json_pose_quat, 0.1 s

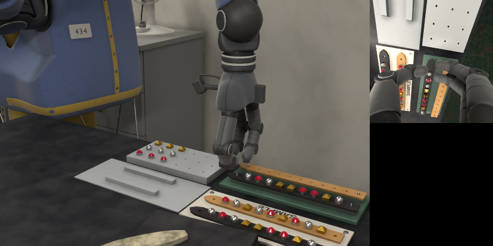R 829 -170 47, 2 -1 -100, -29 96 -1, 13, tips 0 -19 159, 15 17 160, -15 17 160. Base. Camera 1312 -801 396, -66 68 -32, 72 70 0
{"arm": {"position": [0.829, -0.170, 0.047], "rotation": [0.008, -0.146, 0.989, -0.004], "gripper": 0.013, "thumb": [0.000, -0.019, 0.159], "index": [0.015, 0.017, 0.160], "middle": [-0.015, 0.017, 0.160]}, "base": [0.000, 0.000, 0.000]}

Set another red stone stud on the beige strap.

{"arm": {"position": [0.779, -0.183, 0.046], "rotation": [0.001, -0.164, 0.987, -0.002], "thumb": [0.000, -0.019, 0.158], "index": [0.015, 0.017, 0.161], "middle": [-0.015, 0.016, 0.160]}}
